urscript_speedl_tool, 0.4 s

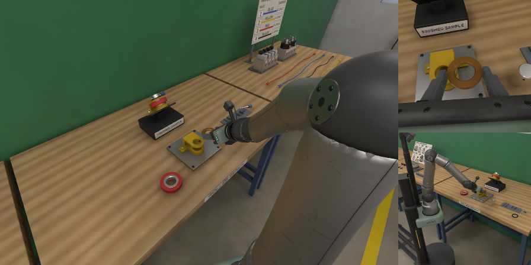R 50 487 540, -50 61 62, 78 1 62, 59. Base. Head -15 42. Camera 593, 0 67 74, 100 0 0

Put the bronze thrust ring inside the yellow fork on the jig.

speedl(in_tool([-0.145, -0.087, -0.021, 0.16, 0.03, -0.15]), a=5)
rq_move(141)
set_base([0.000, 0.000, 0.000])
set_head([0.00, 0.00])
